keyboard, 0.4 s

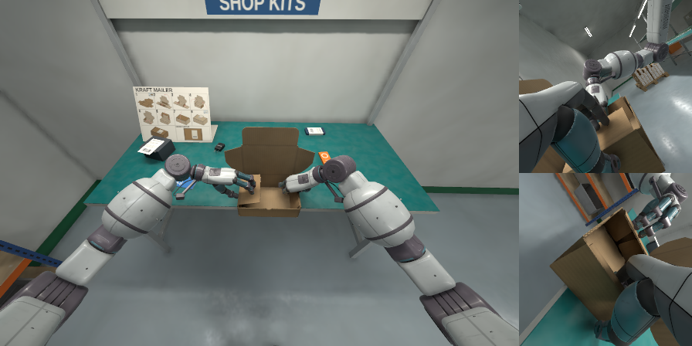R 152 627 464, 1 91 42, -100 3 -3, 32, tips 21 32 153, 30 84 154, 6 84 155. L -66 564 406, 55 83 3, -83 55 2, 55, tips 22 -20 153, 30 -96 155, 6 -96 154. Base. Head 0 48. Camera 1455, 0 74 67, 100 0 0

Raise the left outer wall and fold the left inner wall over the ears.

L> d6 f10 w13 i7 q3 j15 x1
